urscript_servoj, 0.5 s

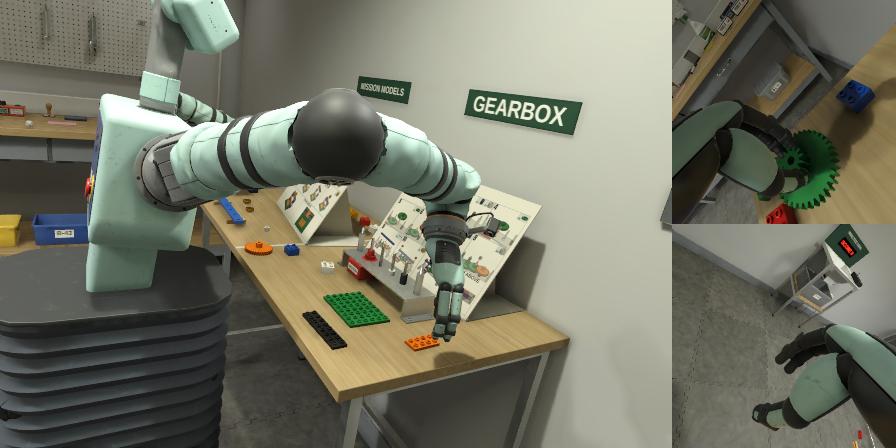R joints 117 100 -117 112 -143 135 -78, 367 -490 161, 0 0 -100, -57 -82 0, 46, tips 13 10 104, 20 69 105, 5 68 105. L joints 47 100 -63 75 90 -77 113, 405 718 74, 0 0 -100, -2 -100 0, 20, tips 13 -21 105, 20 -53 106, 5 -53 105. Torso joints 229. Base. Camera -64 -907 466, 47 83 -30, 88 -46 13
servoj([2.0480, 1.7420, -2.0409, 1.9514, -2.4926, 2.3645, -1.3609]) # right
rq_move(111) # right
set_thumb([0.013, 0.010, 0.104]) # right
set_index([0.020, 0.069, 0.105]) # right
set_middle([0.005, 0.068, 0.105]) # right
servoj([0.8282, 1.7436, -1.0969, 1.3120, 1.5685, -1.3376, 1.9778]) # left
rq_move(193) # left
set_thumb([0.013, -0.021, 0.105]) # left
set_index([0.020, -0.053, 0.106]) # left
set_middle([0.005, -0.053, 0.105]) # left
set_torso([0.229])
set_base([0.000, 0.000, 0.0000])

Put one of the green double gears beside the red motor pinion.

rq_move(110) # right
set_thumb([0.013, 0.010, 0.105]) # right
servoj([0.8943, 1.8167, -1.0361, 1.5740, 1.5947, -1.4982, 2.0825]) # left
rq_move(241) # left
set_thumb([0.014, -0.033, 0.102]) # left
set_index([0.019, -0.047, 0.104]) # left
set_middle([0.005, -0.048, 0.103]) # left
set_base([0.000, 0.000, -0.0002])
